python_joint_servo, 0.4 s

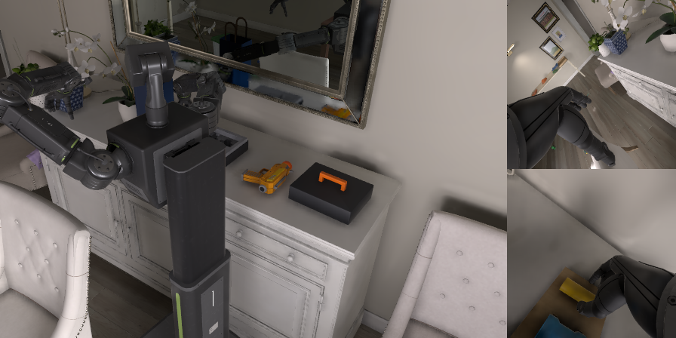R joints 88 57 -118 48 93 -52 80, 577 -567 985, 14 35 -93, 19 -93 -32, 22, tips 13 15 104, 13 64 105, 5 37 62, -8 34 55, -18 33 50. L joints 131 26 -113 108 87 -68 81, 516 46 1259, 0 0 -100, -100 0 0, 81, tips 13 10 103, 18 -89 104, 3 -90 105, -11 -90 102, -24 -88 86. Torso joints 841. Base. Camera -934 797 2078, 50 -65 -57, -77 -63 4
right.servo_j([1.534, 0.997, -2.054, 0.845, 1.627, -0.907, 1.403])
right.gripper.move(0.022)
right.move_thumb(0.013, 0.015, 0.104)
right.move_index(0.013, 0.064, 0.105)
right.move_middle(0.005, 0.037, 0.062)
right.move_ring(-0.008, 0.034, 0.055)
right.move_little(-0.018, 0.033, 0.050)
left.servo_j([2.290, 0.459, -1.979, 1.880, 1.517, -1.194, 1.417])
left.gripper.move(0.081)
left.move_thumb(0.013, 0.010, 0.103)
left.move_index(0.018, -0.089, 0.104)
left.move_middle(0.003, -0.090, 0.105)
left.move_ring(-0.011, -0.090, 0.102)
left.move_little(-0.024, -0.088, 0.086)
torso.move(0.841)
base.move(0.000, 0.000, 0.000)

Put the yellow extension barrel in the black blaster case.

right.servo_j([1.501, 0.978, -2.047, 0.827, 1.634, -0.895, 1.407])
right.gripper.move(0.015)
right.move_thumb(0.013, 0.019, 0.104)
right.move_index(0.013, 0.060, 0.105)
right.move_ring(-0.009, 0.034, 0.055)
